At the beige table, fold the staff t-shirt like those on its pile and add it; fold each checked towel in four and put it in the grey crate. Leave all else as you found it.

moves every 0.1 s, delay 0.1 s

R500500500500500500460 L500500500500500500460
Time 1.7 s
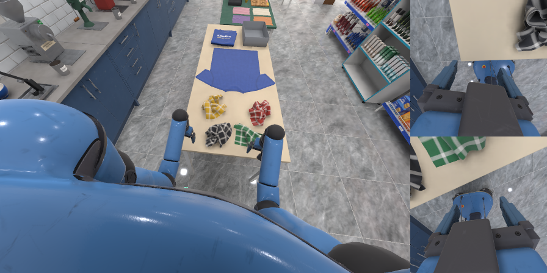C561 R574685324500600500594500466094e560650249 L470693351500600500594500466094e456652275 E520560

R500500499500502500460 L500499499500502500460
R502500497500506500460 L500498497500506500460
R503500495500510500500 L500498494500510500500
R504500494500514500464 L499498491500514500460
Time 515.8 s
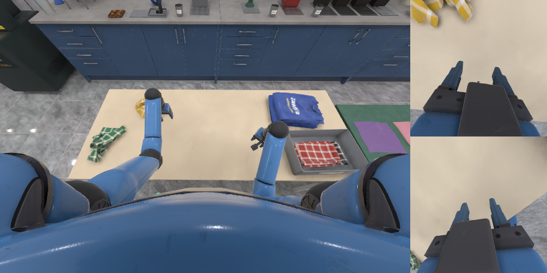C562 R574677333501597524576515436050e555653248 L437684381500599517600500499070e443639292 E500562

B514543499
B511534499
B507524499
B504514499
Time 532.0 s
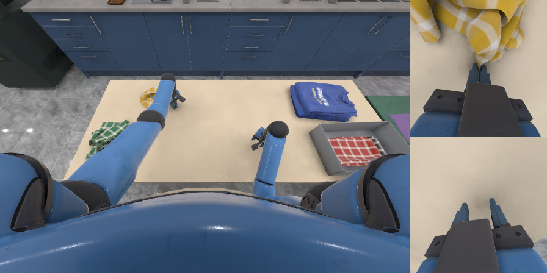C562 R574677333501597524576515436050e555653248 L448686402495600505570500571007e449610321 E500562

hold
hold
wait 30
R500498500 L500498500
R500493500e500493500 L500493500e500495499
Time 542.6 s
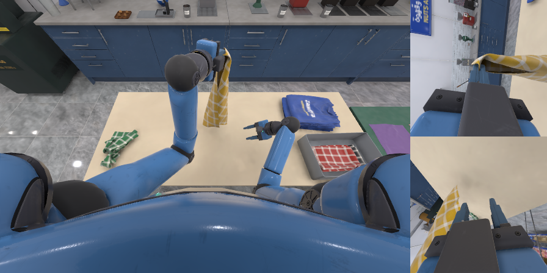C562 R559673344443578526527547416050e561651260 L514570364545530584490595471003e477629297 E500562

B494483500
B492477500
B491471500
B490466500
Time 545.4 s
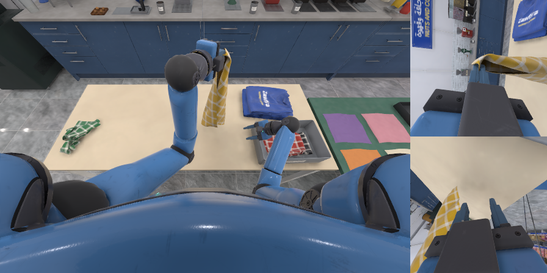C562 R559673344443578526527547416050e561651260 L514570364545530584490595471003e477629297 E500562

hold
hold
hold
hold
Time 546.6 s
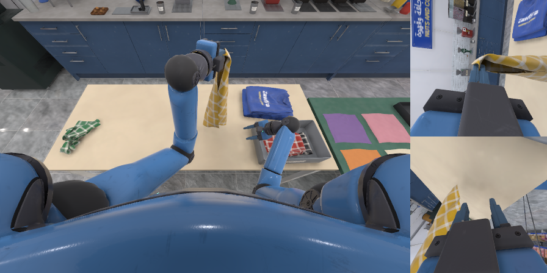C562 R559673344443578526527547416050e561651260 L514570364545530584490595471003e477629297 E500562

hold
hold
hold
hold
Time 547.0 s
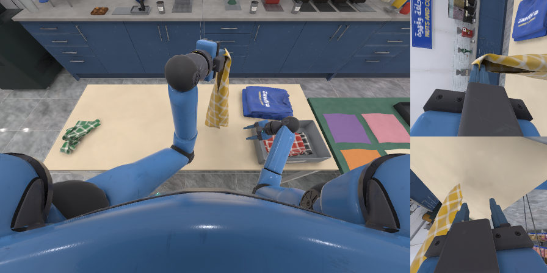C562 R559673344443578526527547416050e561651260 L514570364545530584490595471003e477629297 E500562

hold
hold
hold
hold
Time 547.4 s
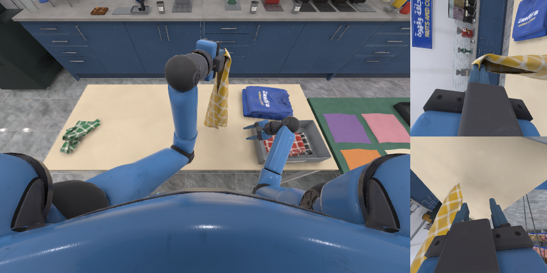C562 R559673344443578526527547416050e561651260 L514570364545530584490595471003e477629297 E500562

hold
hold
hold
hold
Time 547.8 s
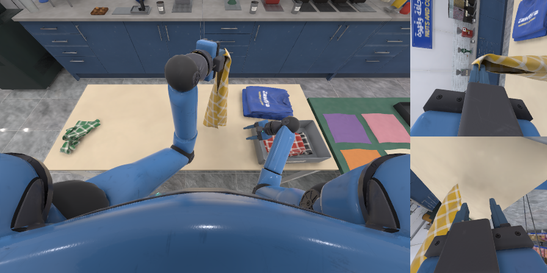C562 R559673344443578526527547416050e561651260 L514570364545530584490595471003e477629297 E500562

hold
hold
hold
hold
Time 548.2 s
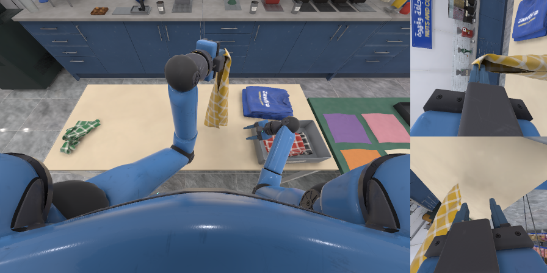C562 R559673344443578526527547416050e561651260 L514570364545530584490595471003e477629297 E500562

hold
hold
hold
hold
hold
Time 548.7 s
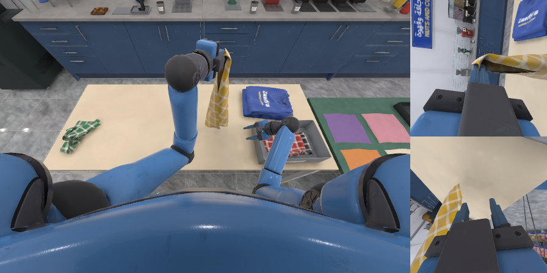C562 R559673344443578526527547416050e561651260 L514570364545530584490595471003e477629297 E500562

hold
hold
hold
hold
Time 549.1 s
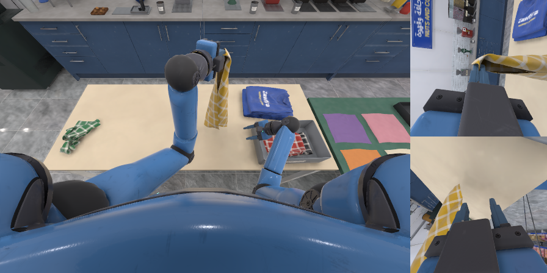C562 R559673344443578526527547416050e561651260 L514570364545530584490595471003e477629297 E500562

hold
hold
hold
hold
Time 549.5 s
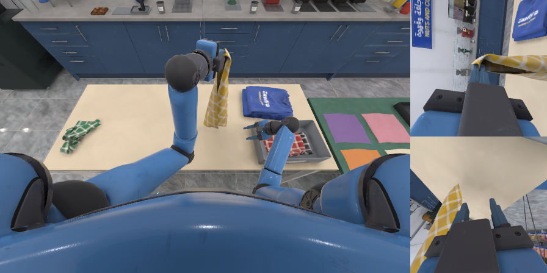C562 R559673344443578526527547416050e561651260 L514570364545530584490595471003e477629297 E500562

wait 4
R498499500498501503500
R495499500497503506500
R492499500495505509500
R490499499493506511500
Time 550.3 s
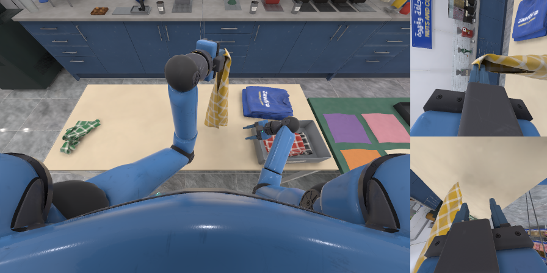C562 R557673344439575525521546414050e561651260 L514570364545530584490595471003e477629297 E500562

R490498500493506512500
R490498500493506513500
R490498500492506513500
R489498500492506513500
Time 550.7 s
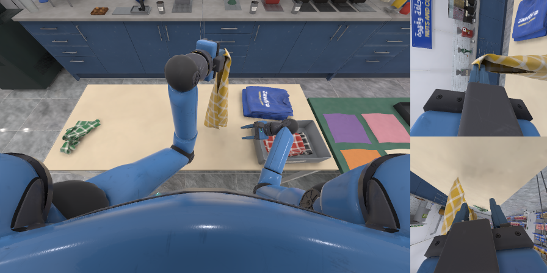C562 R553672344428565523505538408050e562651260 L514570364545530584490595471003e477629297 E500562

R489497500493506513500
R490497500493506512500
R490498500493506512500
R490498501493506513500
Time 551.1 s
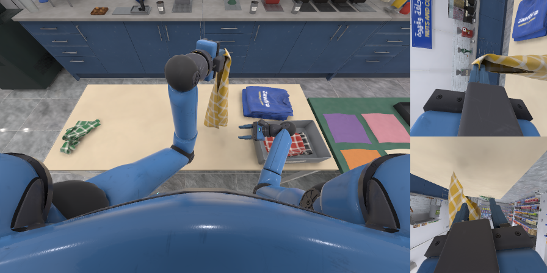C562 R548671345419553524489526404050e562651260 L514570364545530584490595471003e477629297 E500562

R491498501492506513500
R491497501493506512500
R491497501493506512500
R491497501493506512500
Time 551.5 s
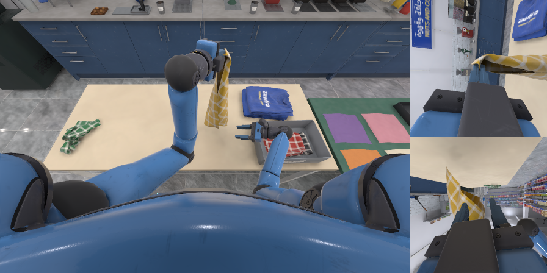C562 R544670345412540526477512403050e561652258 L514570364545530584490595471003e477629297 E500562

R492498500494505510500
R494498500496504507500
R497499500498502504500
hold
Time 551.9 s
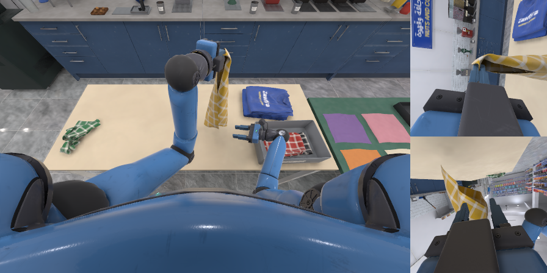C562 R541669345409530530469500405050e560652256 L514570364545530584490595471003e477629297 E500562

hold
hold
R494497500503500499477
R487495499506499499500
R480493499510499498500
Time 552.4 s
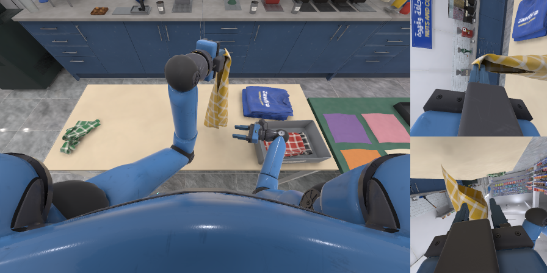C562 R540669346409529530469502405050e559652255 L514570364545530584490595471003e477629297 E500562

R475491499512500498500
R473490499513499498500
R474490499513499498500
R479492499511500498500
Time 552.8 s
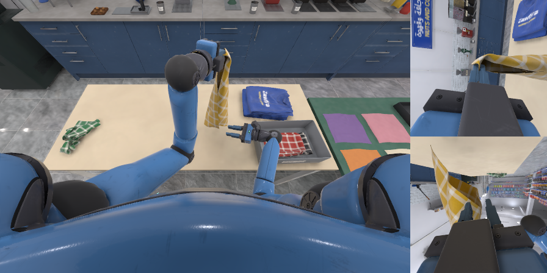C562 R530665345410527534471519406027e556653250 L514570364545530584490595471003e477629297 E500562

R486494499508500499500
R493497499
R498499500
hold
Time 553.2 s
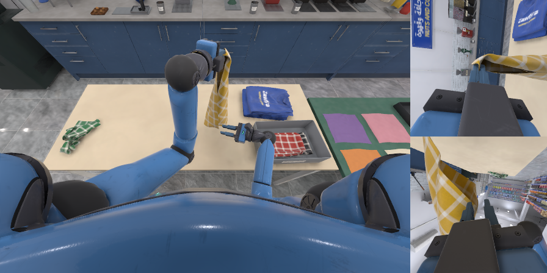C562 R523663345410524536472531409027e555653247 L514570364545530584490595471003e477629297 E500562

hold
R491502503
R482505506
R480506507
R482505506
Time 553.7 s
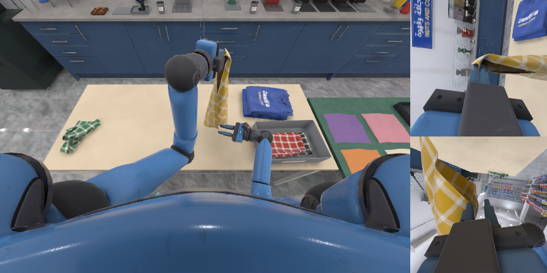C562 R519664347410524536472530409027e555653247 L514570364545530584490595471003e477629297 E500562

R489502504
hold
R500500499
hold
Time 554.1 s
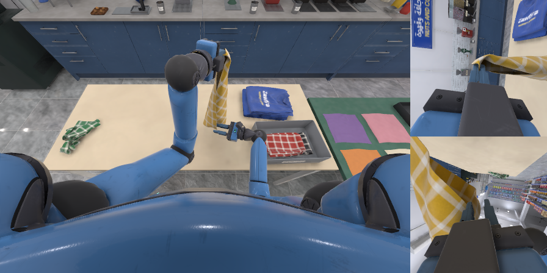C562 R514665348410524536472530409027e555653248 L514570364545530584490595471003e477629297 E500562

hold
hold
hold
hold
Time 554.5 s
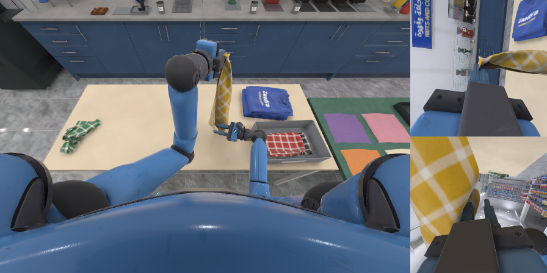C562 R514665348410524536471530409027e555653248 L514570364545530584490595471003e477629297 E500562

hold
hold
hold
R500500500500500500473
